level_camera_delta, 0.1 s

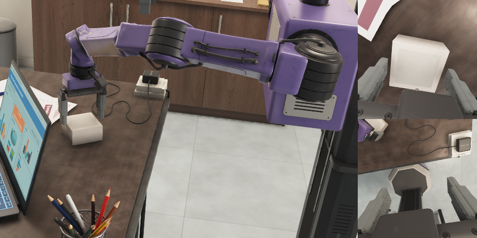R -50 386 1409, 0 100 0, 10 0 100, 94. L -202 669 1268, -1 100 0, 87 0 50, 94. Camera 1484, 4 46 89, 100 -9 0

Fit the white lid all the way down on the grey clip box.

R500500500 L516455497500500500500
